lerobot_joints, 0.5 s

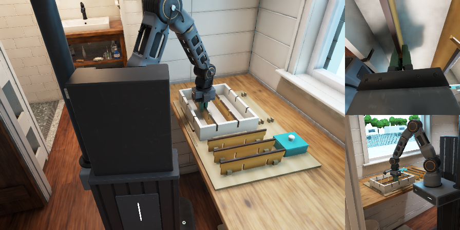R joints 55 18 132 0 30 114, 249 -274 62, 0 0 -100, 18 -98 0, 6. Torso joints 514. Base. Camera -661 -101 645, 83 -3 -56, -5 -100 -3
{"j1.pos": 55.4, "j2.pos": 18.3, "j3.pos": 131.7, "j4.pos": 0.2, "j5.pos": 29.8, "j6.pos": 114.1, "grip.pos": 6, "t1.pos": 514.3, "forward.pos": 0.0, "left.pos": 0.0, "turn_left.pos": 0.0}

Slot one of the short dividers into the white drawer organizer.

{"j1.pos": 55.4, "j2.pos": 18.3, "j3.pos": 131.8, "j4.pos": 0.2, "j5.pos": 29.8, "j6.pos": 114.1, "grip.pos": 29, "t1.pos": 514.3, "forward.pos": 0.0, "left.pos": 0.0, "turn_left.pos": 0.0}
